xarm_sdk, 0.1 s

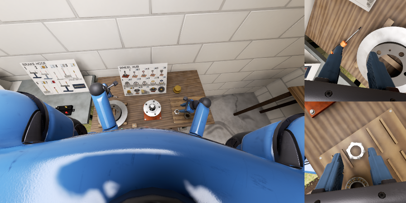R 397 -219 110, 12 42 -90, 97 -24 2, 44. L 425 352 246, 39 15 -91, -77 -48 -41, 44. Base. Camera 89 7 917, 40 3 -92, 8 -100 0
right.set_servo_cartesian([397.5, -218.6, 110.3, 178.6, -25.9, 76.9])
right.set_gripper_position(402)
left.set_servo_cartesian([425.4, 351.9, 246.0, -155.5, -4.0, -59.7])
left.set_gripper_position(401)
base.move(0.0, 0.0, 0.0)

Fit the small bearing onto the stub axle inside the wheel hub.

right.set_servo_cartesian([384.4, -250.3, 100.1, 179.6, -25.5, 64.9])
right.set_gripper_position(727)
left.set_servo_cartesian([425.3, 350.4, 246.5, -155.5, -4.0, -59.7])
